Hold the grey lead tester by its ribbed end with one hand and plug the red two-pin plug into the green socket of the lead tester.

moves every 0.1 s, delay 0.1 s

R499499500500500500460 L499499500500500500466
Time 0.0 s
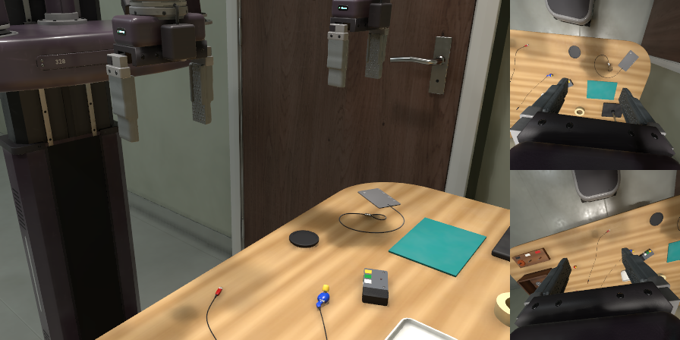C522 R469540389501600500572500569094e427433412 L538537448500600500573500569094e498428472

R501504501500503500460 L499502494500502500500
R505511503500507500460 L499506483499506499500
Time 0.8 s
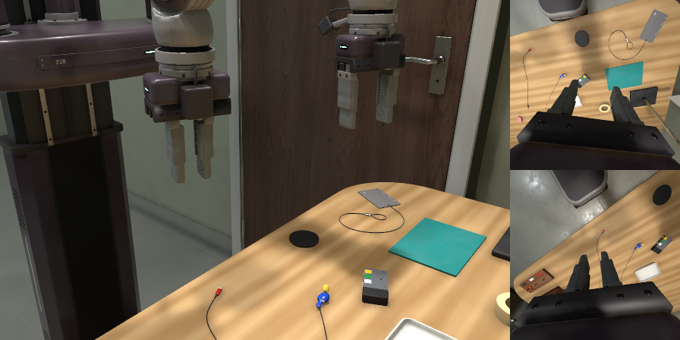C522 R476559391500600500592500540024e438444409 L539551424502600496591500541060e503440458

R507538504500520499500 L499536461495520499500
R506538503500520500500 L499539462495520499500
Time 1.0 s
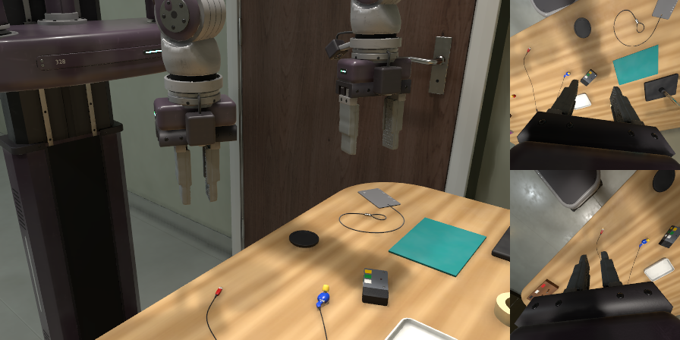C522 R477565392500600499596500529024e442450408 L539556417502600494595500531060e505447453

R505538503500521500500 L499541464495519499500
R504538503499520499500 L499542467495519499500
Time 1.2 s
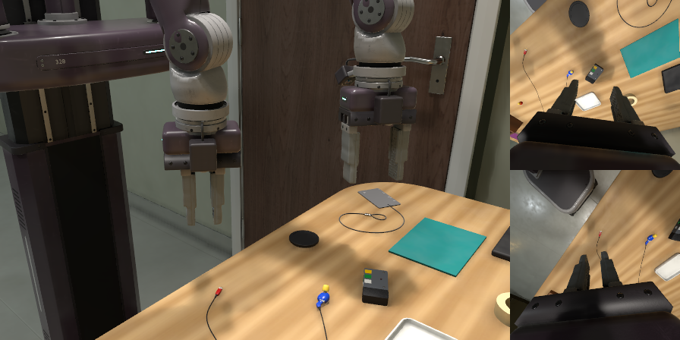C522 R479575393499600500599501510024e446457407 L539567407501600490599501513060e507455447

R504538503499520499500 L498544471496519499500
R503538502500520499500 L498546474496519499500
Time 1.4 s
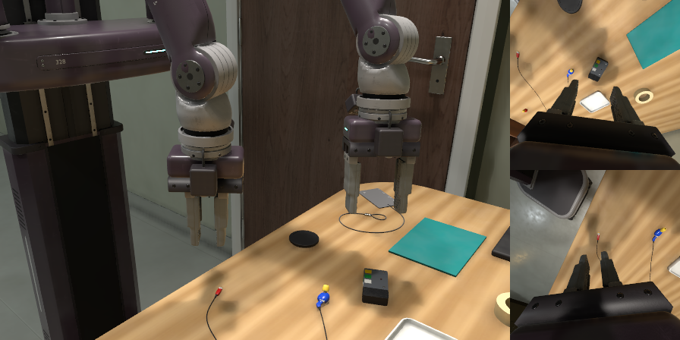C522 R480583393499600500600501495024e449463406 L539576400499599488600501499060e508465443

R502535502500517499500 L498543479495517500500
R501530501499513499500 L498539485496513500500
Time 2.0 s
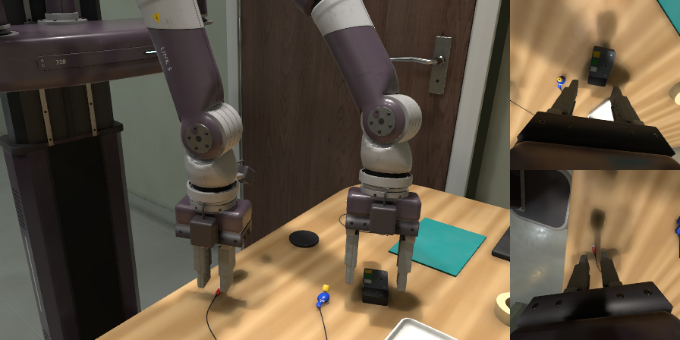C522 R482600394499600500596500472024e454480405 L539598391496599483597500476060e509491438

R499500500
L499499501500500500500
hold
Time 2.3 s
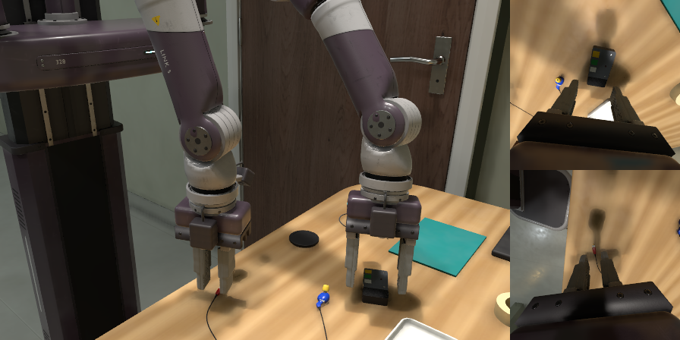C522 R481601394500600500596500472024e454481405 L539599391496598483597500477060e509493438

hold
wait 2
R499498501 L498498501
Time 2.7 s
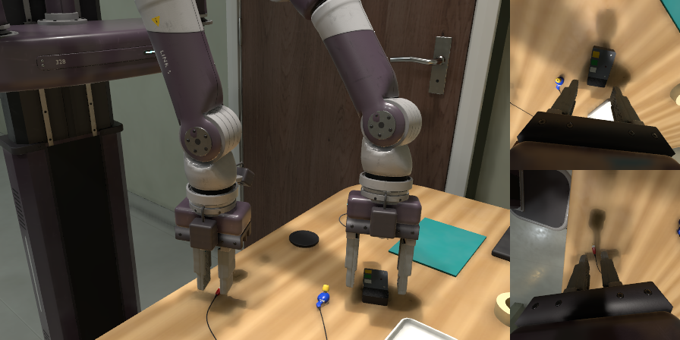C522 R481601394500600500596500472024e454481405 L539599391496598483597500477060e509493438

hold
hold
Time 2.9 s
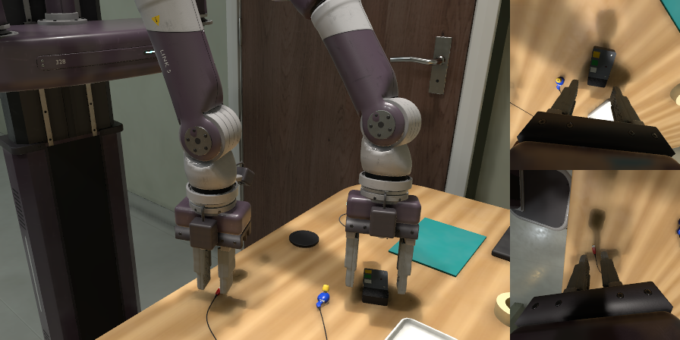C522 R482601394500600500596500472024e454481405 L539599391496598483597500477060e509493438

R498499500500500500491
R499500500 L499500501
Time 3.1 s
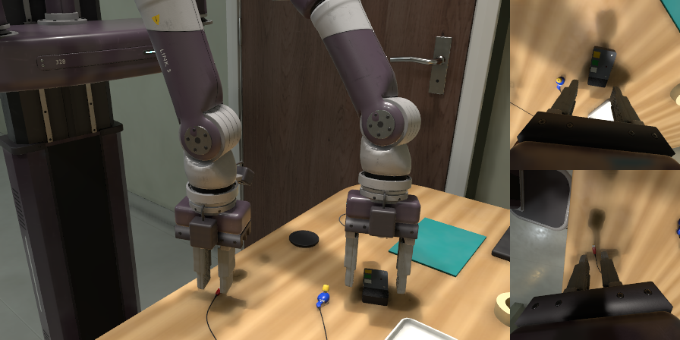C522 R481601394500600500596500472024e454481405 L539599391496598483597500477060e509493438

R499503501500501500500 L500503501
R499504502500502500500 L500504500500500500492
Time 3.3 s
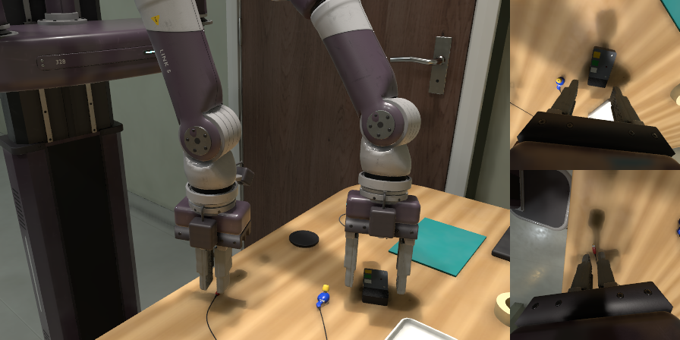C522 R481601394500600500596500472015e454481405 L539599391496598483597500477060e509493438

R499503501 L500505500
R499503501500501500500 L499505501
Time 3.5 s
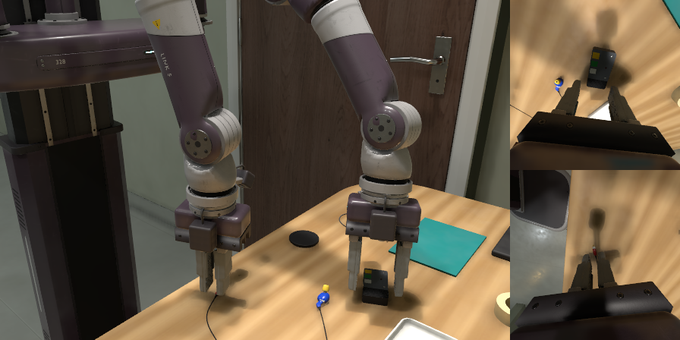C522 R481602394500600500595500470015e454482405 L539600391496598483597500476052e509494438

R499503501500501500500 L499505501
R499503501500501500500 L499504501
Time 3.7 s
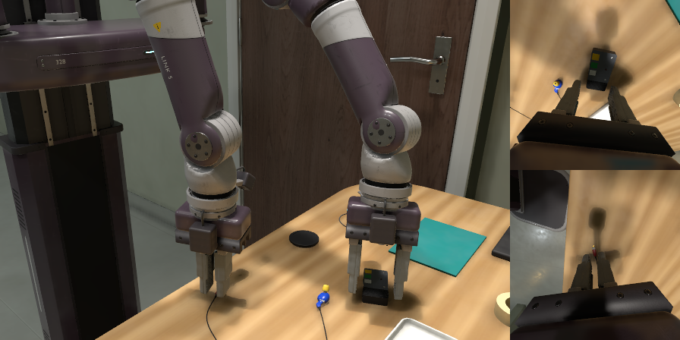C522 R481603394499600500595500470015e454483405 L539602391496598483597500476052e509496438

R499503501500501499500 L499504500
R499503500 L499504500
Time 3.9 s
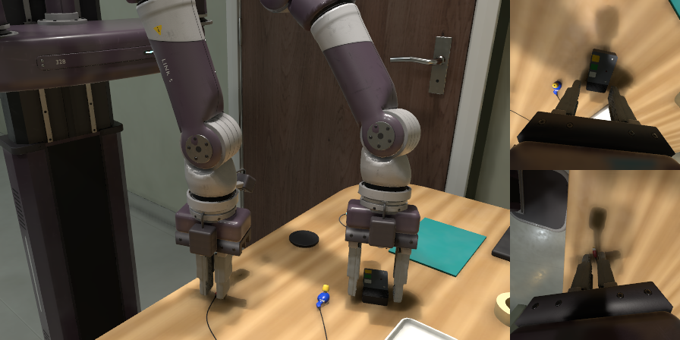C522 R481604394499600500595500469015e455483405 L539603391496598483597500476052e509497438

R498503499 L499504501
R498503499 L500503500
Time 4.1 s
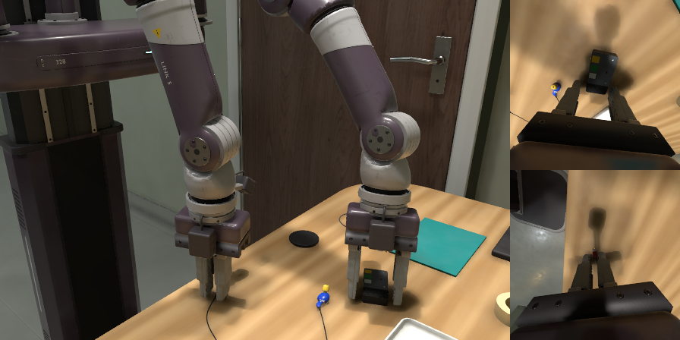C522 R481604394500600500595500469015e454484405 L539604391496599483597500476052e509498438

R498503499 L500501500
R499503499
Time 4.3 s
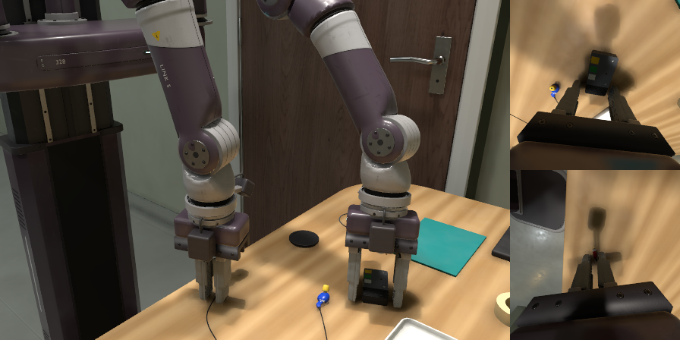C522 R481605394500600500595500469015e454485405 L539605391496598483597500476052e509499438

R499502499
R499499500
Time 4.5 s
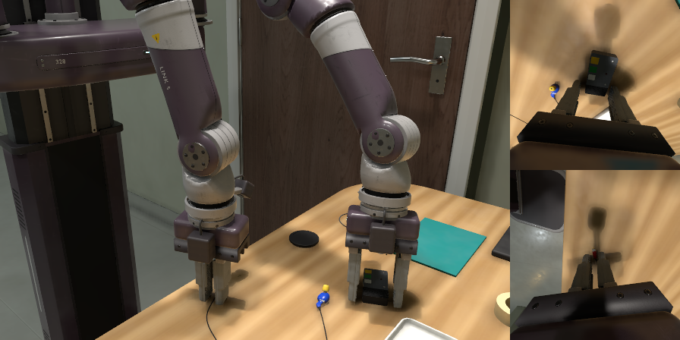C522 R481606394500600500595500469015e454485405 L539605391496598483597500476052e509499438

hold
hold
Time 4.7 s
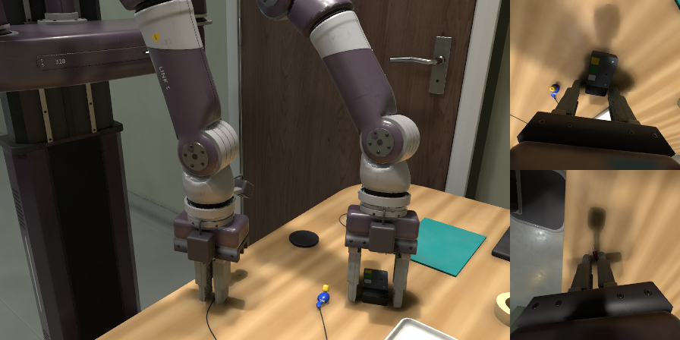C522 R481606394500600500595500469015e454485405 L539605391496598483597500477052e509500438

R499499501
hold
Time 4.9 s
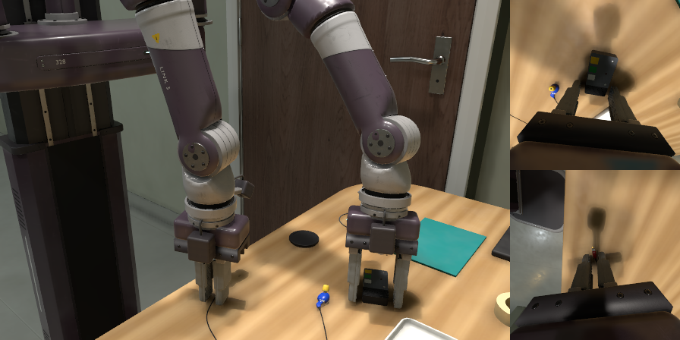C522 R481606393500600500595500469015e454485405 L540605391496598483597500477052e509500438

hold
hold
R499499500500500500485 L499499500500500500460
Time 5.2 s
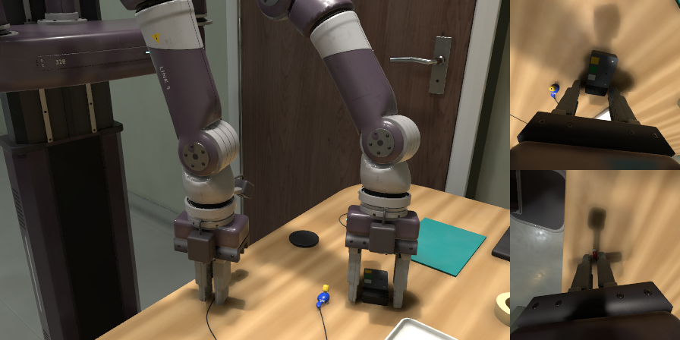C522 R481606394500600500595500469015e454485405 L539605391496598483597500477052e509499438

L499499500500500500460
L499499501500500500460
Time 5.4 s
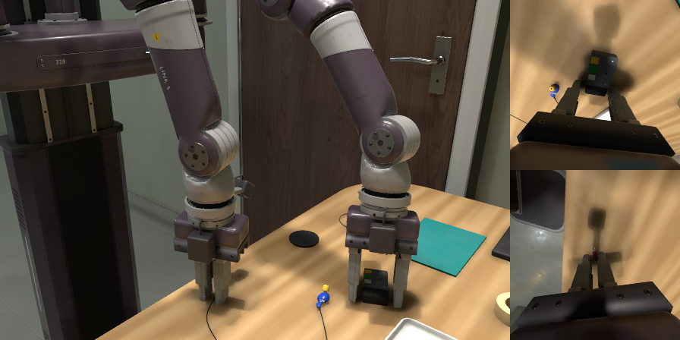C522 R481606394500600500595500469013e454485405 L539605391496598483597500477043e509500438

L499499501500500500490
L499498501500500500490
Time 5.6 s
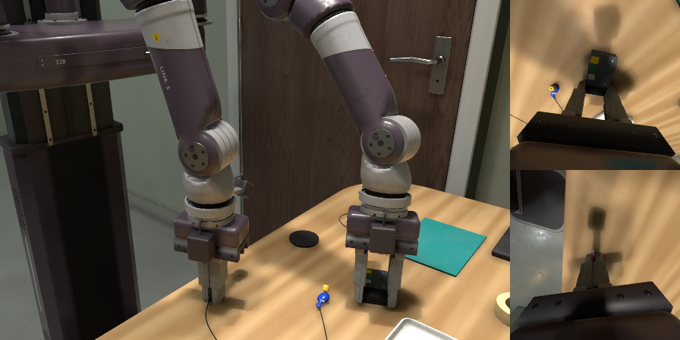C522 R481606393500600500595500469005e454485405 L539605391496598483597500477035e509500438

R500495501 L499495501500500500490
R499490501 L499490500
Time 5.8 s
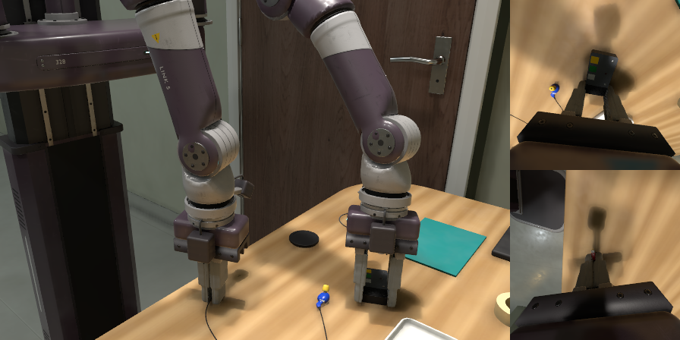C522 R481606394500600500595500469005e454485405 L539605391496598483597500476035e509500438

R499483500 L499482500
R499479500 L499477500
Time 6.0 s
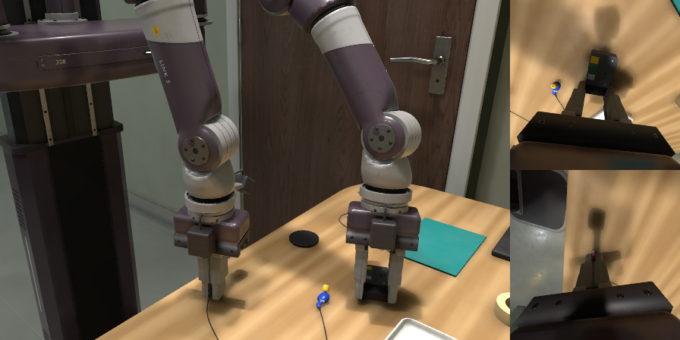C522 R481603394500600500595500469005e454483405 L540602390496598483597500477035e509498438

R499485500 L499484501
hold
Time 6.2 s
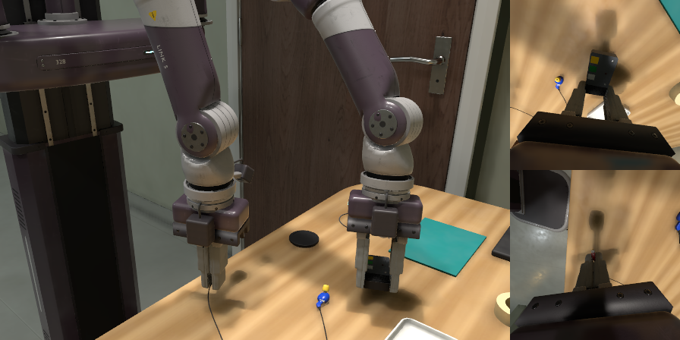C522 R481599394500600500595499469005e454479405 L539598390496598483597500477035e509493438

R500499500
hold
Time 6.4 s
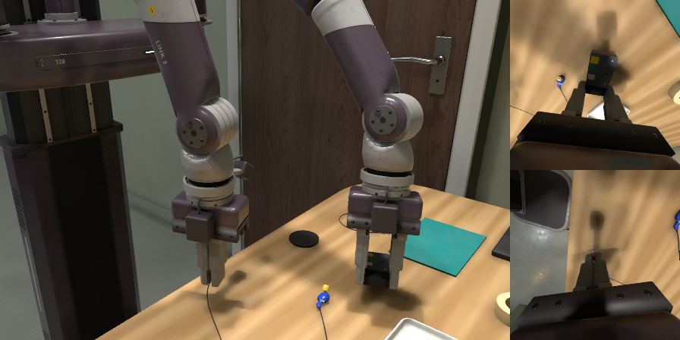C522 R481598394500600500595500469005e453478405 L539597391496598483597500477035e509492438

R498499500500499500500 L498498501500499500500
R495499494500493500500 L495496502500493499500
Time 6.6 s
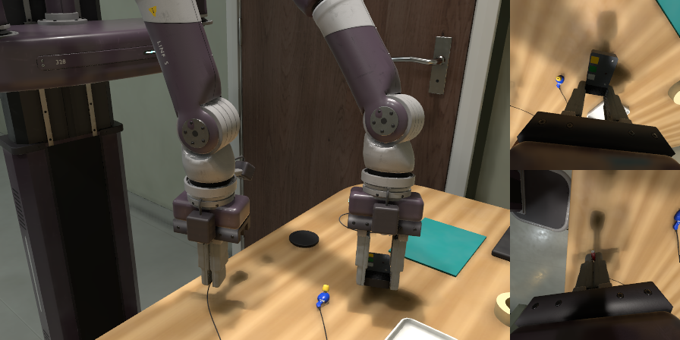C522 R481598393500600500595500469005e453478405 L540597391496599483597500477035e509492438

R492499486500486500500 L491494503500486499500
R489499477500478500500 L485493505500477500500
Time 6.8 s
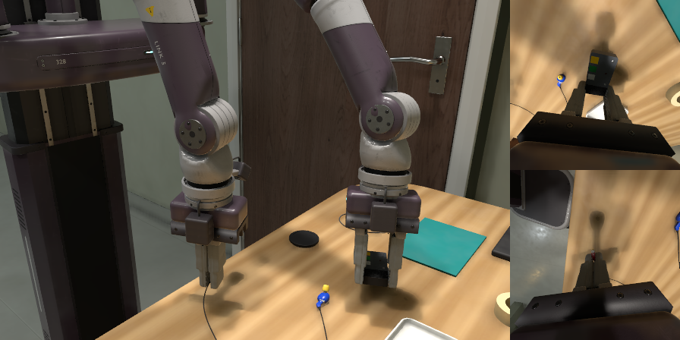C522 R480598392500600500597500475005e453478404 L539597391498598483599500484035e509490438

R485499471500471500500 L480493507500470501500
R483499469500468500500 L479493508500467501500
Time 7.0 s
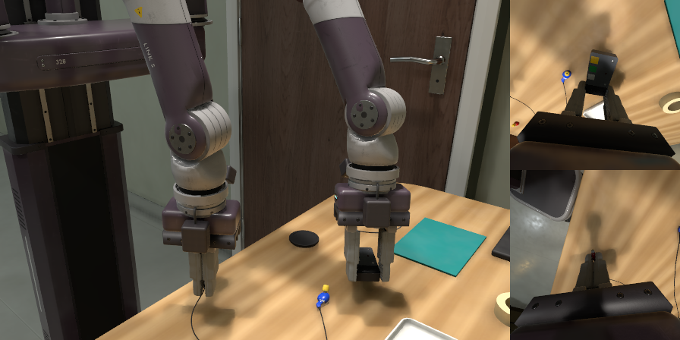C522 R478598386500600500600500493005e452478401 L535595392501598482600500503035e507486437

R484499469500468500500 L478494508500467500500
R486499473500472500500 L479495508501467500500
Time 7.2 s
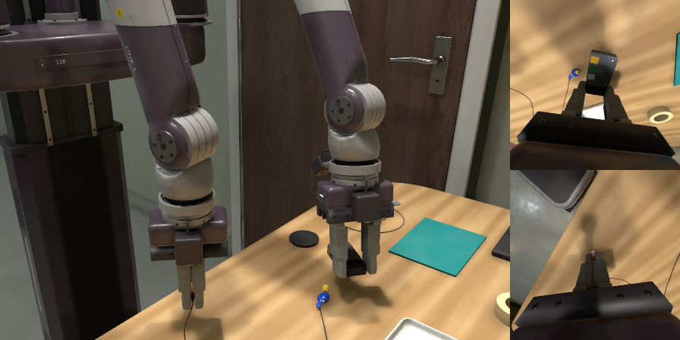C522 R474598379500600500598500517005e449478396 L531594394505598483596500527035e505482436

R489499477500478500500 L478496508500467501500
R492499483499485500500 L478497509500466501500
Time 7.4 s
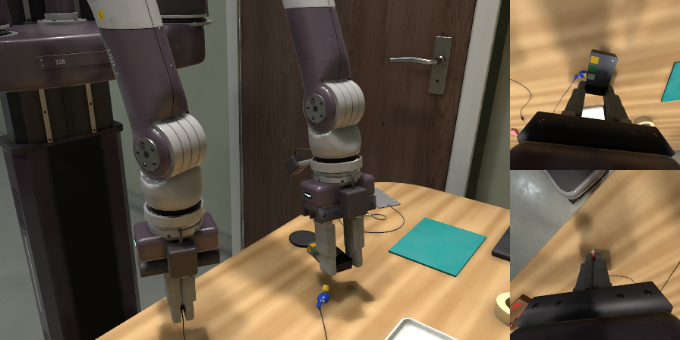C522 R472598374500600501593500536005e447479392 L526593395509598485587500550035e501478434

R493499488499491500500 L478499510500466500500
R495499494 L478500509500466500500
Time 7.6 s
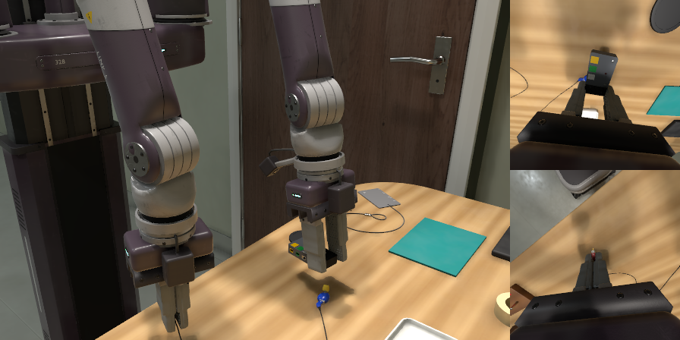C522 R470598370500600500589500545005e446479390 L522593397512598487572500570035e498476433

R498499499500499500500 L478501509500466501500
L478503510500466501500
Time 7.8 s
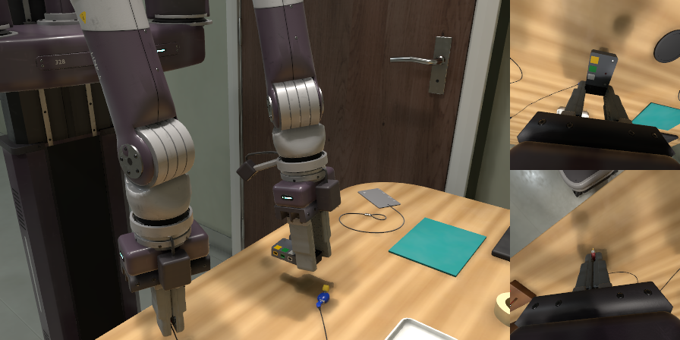C522 R470598369500600500588500547005e445479389 L517593398515598491553500585035e494475432

L478505510501466500500
L478506510501466500500
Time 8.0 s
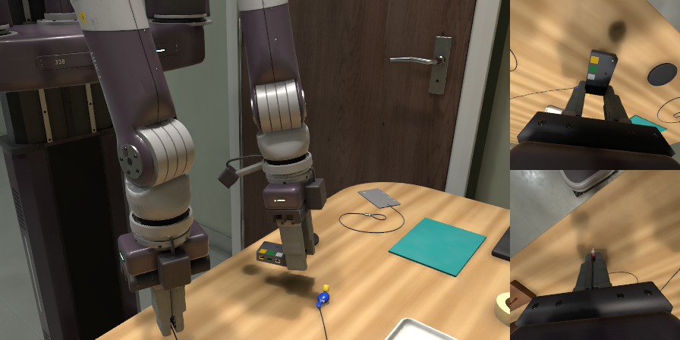C522 R470598369500600500588500547005e445479389 L513594400517598495530500595035e490476432

L479507509500466500500
L480509509500466500500
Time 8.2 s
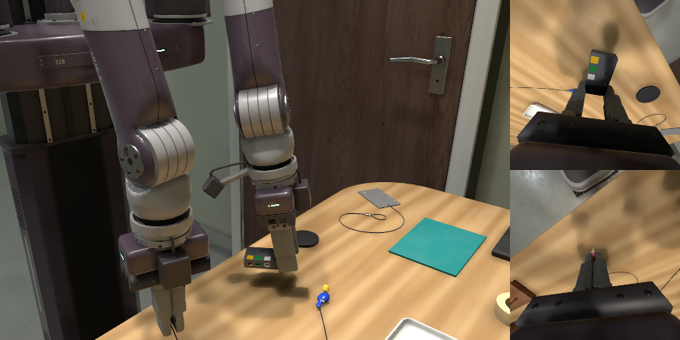C522 R470598369500600500588500547005e445479389 L508596402518598500505499600035e486477432

L481510509500468501500
L483511508500472501500
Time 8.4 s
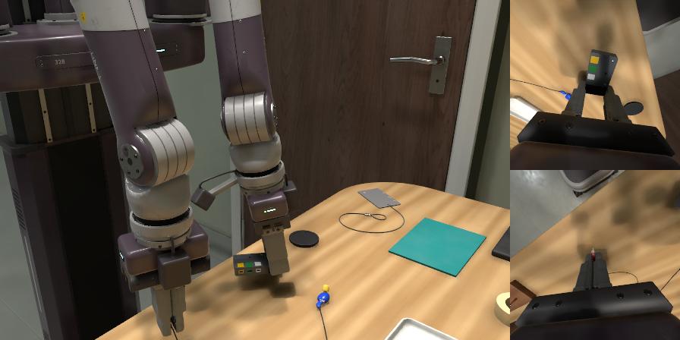C522 R470598369500600500588500547005e445479389 L504598404518598504480499598035e483479432

L486510506500477500500
L490509504499485500500
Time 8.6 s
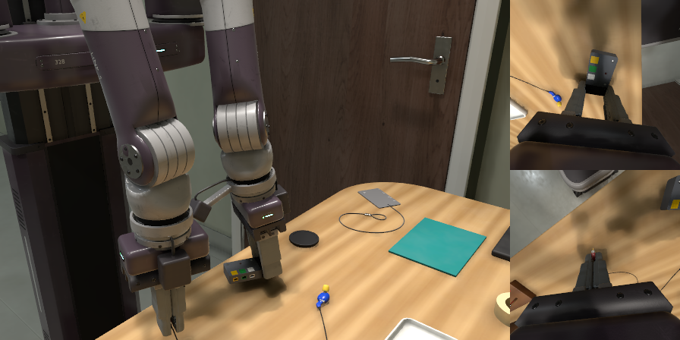C522 R470598369500600500588500547005e445479389 L501601405516598508461499592035e481482431

L491509505499493500500
L495507503
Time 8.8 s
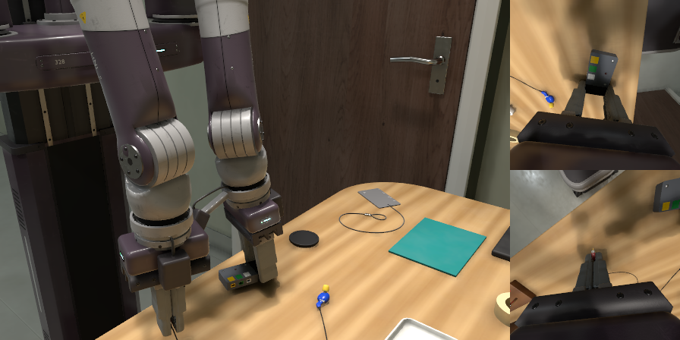C522 R470598369500600500588500547005e445479389 L499603406515598509453499588035e480484431

L498504501500500500500
hold
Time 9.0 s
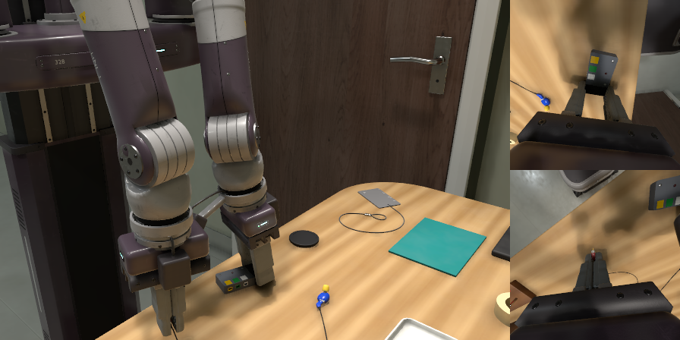C522 R470598369500600500588500547005e445479389 L498604406515598509452500588035e479485431

L500500501500500500513
hold
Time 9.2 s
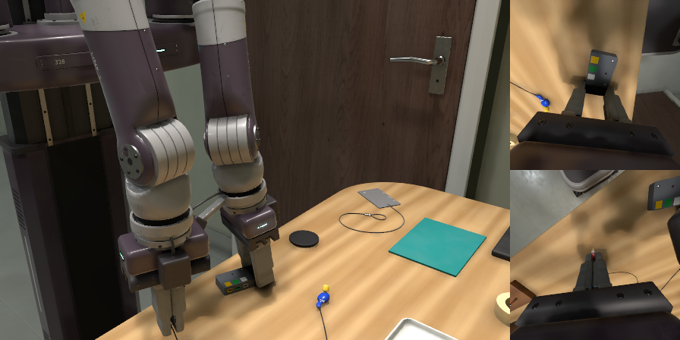C522 R470598369500600500588500547005e445479389 L498605406515598509452499588035e479486430

hold
hold
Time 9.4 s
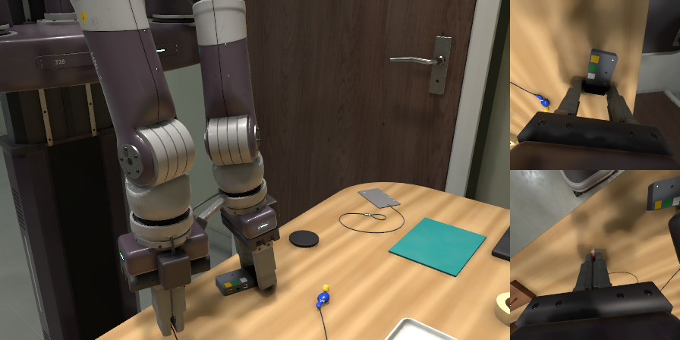C522 R470598369500600500588500547005e445479389 L498605406515598509452499588048e479486430

L499499501499500501500
L498499501497500506500
L498498500494500512500
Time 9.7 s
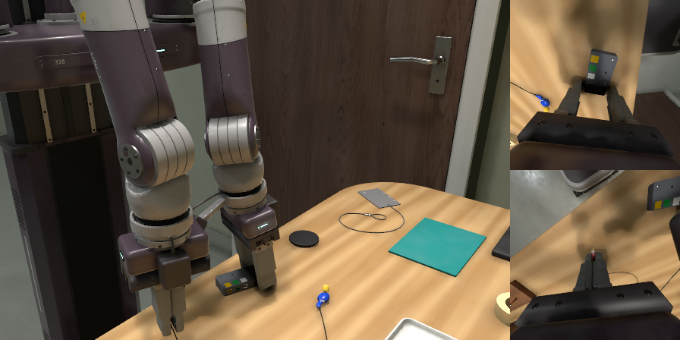C522 R470598369500600500588500547005e445479389 L498605406515599509452500588048e479486430

L498498500491500518500
L499497500489500521500
